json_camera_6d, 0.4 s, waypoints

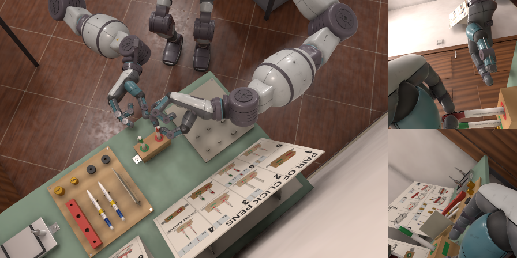R -177 -33 1061, 53 81 -23, -84 50 -19, 17, tips 21 32 154, 23 84 155, 9 54 93. L -106 1 963, -74 67 9, 67 74 2, 0, tips 24 -43 133, 27 -70 137, 9 -54 84. Base. Camera 1838, 0 -34 -94
{"right": {"position": [-0.177, -0.033, 1.061], "rotation": [0.036, -0.299, -0.953, -0.844, 0.502, -0.189], "gripper": 0.017, "thumb": [0.021, 0.032, 0.154], "index": [0.023, 0.084, 0.155], "middle": [0.009, 0.054, 0.093]}, "left": {"position": [-0.106, 0.001, 0.963], "rotation": [0.054, -0.070, 0.996, 0.669, 0.743, 0.015], "gripper": 0.000, "thumb": [0.024, -0.043, 0.133], "index": [0.027, -0.070, 0.137], "middle": [0.009, -0.054, 0.084]}, "base": [0.000, 0.000, 0.000]}

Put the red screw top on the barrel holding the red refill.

{"right": {"position": [-0.177, -0.033, 1.061], "rotation": [0.036, -0.300, -0.953, -0.844, 0.501, -0.189], "gripper": 0.017, "thumb": [0.022, 0.032, 0.154], "index": [0.022, 0.084, 0.155], "middle": [0.009, 0.055, 0.093]}, "left": {"position": [-0.105, 0.001, 0.962], "rotation": [0.054, -0.069, 0.996, 0.669, 0.743, 0.015], "gripper": 0.001, "thumb": [0.025, -0.045, 0.132], "index": [0.028, -0.066, 0.135], "middle": [0.009, -0.054, 0.084]}, "base": [0.000, 0.000, 0.000]}
